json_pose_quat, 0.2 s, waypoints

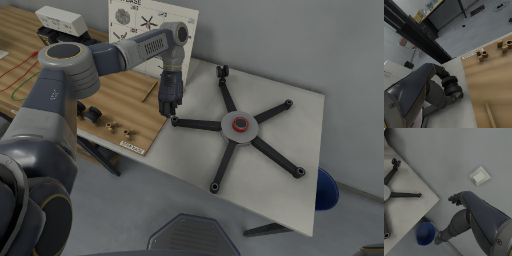R 463 -428 383, 0 0 -100, 100 0 0, 96, tips 15 -12 123, 21 106 124, 4 106 125, -13 107 122, -28 104 102. L 502 158 106, 0 0 -100, 100 3 0, 41, tips 16 -18 124, 24 -74 125, 7 -74 125, -10 -43 56, -22 -41 51. Base. Head 9 58. Camera 102 9 640, 52 8 -85, 16 -99 0
{"right": {"position": [0.463, -0.428, 0.383], "rotation": [0.001, 0.707, 0.707, -0.001], "gripper": 0.096, "thumb": [0.015, -0.012, 0.123], "index": [0.021, 0.106, 0.124], "middle": [0.004, 0.106, 0.125], "ring": [-0.013, 0.107, 0.122], "little": [-0.028, 0.104, 0.102]}, "left": {"position": [0.502, 0.158, 0.106], "rotation": [0.002, -0.696, -0.718, 0.000], "gripper": 0.041, "thumb": [0.016, -0.018, 0.124], "index": [0.024, -0.074, 0.125], "middle": [0.007, -0.074, 0.125], "ring": [-0.010, -0.043, 0.056], "little": [-0.022, -0.041, 0.051]}, "base": [0.000, 0.000, 0.000], "head": [0.158, 1.012]}

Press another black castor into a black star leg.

{"right": {"position": [0.463, -0.427, 0.383], "rotation": [0.001, 0.707, 0.707, -0.002]}, "left": {"position": [0.502, 0.157, 0.105], "rotation": [0.000, -0.695, -0.719, 0.000], "gripper": 0.026, "thumb": [0.019, -0.060, 0.109], "index": [0.022, -0.052, 0.119], "middle": [0.005, -0.052, 0.117], "little": [-0.021, -0.041, 0.051]}}
